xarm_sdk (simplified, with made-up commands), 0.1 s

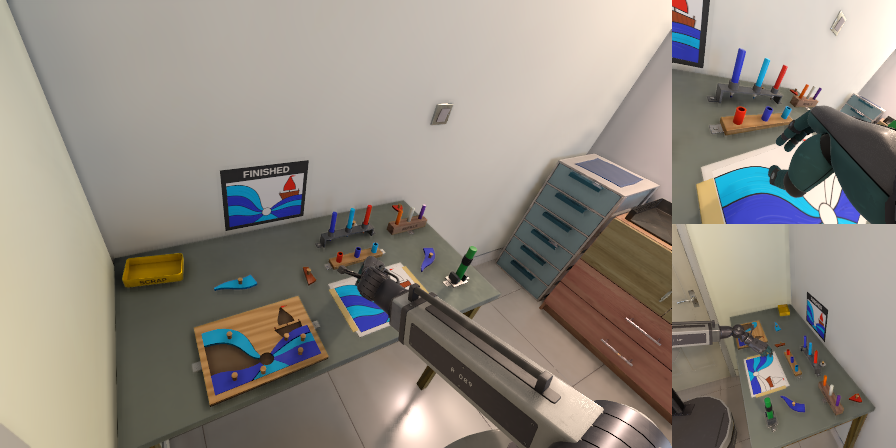R 658 149 70, 33 7 -94, 78 -57 23, 30, tips 15 25 121, 24 70 123, 6 70 123, -9 31 78, -18 32 70. Base. Camera -16 466 851, 75 -22 -62, -18 -97 14
arm.set_servo_cartesian([657.7, 149.2, 69.6, 166.1, -14.4, 57.3])
arm.set_gripper_position(276)
arm.move_thumb(15.0, 24.9, 121.4)
arm.move_index(24.0, 69.9, 122.8)
arm.move_middle(6.4, 70.4, 122.6)
arm.move_ring(-8.5, 31.4, 78.3)
arm.move_little(-18.2, 32.1, 70.2)
base.move(0.0, 0.0, 0.0)

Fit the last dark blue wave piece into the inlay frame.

arm.set_servo_cartesian([683.5, 97.9, 69.8, 165.3, -14.1, 54.5])
arm.set_gripper_position(280)
arm.move_thumb(15.1, 24.8, 121.4)
arm.move_index(23.9, 70.4, 123.3)
arm.move_middle(6.3, 70.6, 122.7)
arm.move_ring(-8.6, 31.2, 77.5)
arm.move_little(-17.9, 32.3, 70.8)
base.move(0.1, 0.0, 0.0)
